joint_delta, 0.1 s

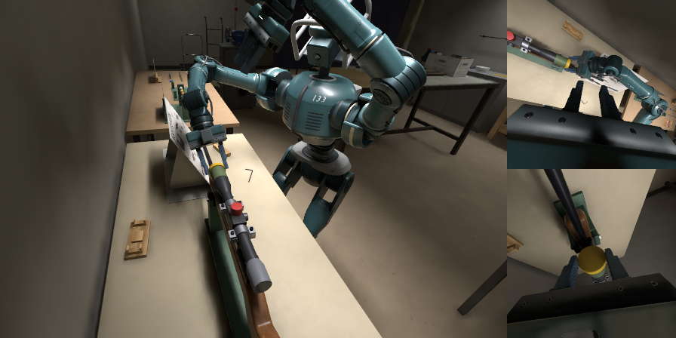R joints 108 27 -106 86 -54 51 165, 522 9 216, 8 60 -80, -90 39 20, 49. L joints 128 23 -76 76 -65 93 55, 454 33 509, 31 -41 -86, -22 -91 35, 30. Torso joints 332. Base. Camera 878 526 629, -59 -59 -55, -74 67 7

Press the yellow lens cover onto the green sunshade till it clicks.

R500496500495500502501490
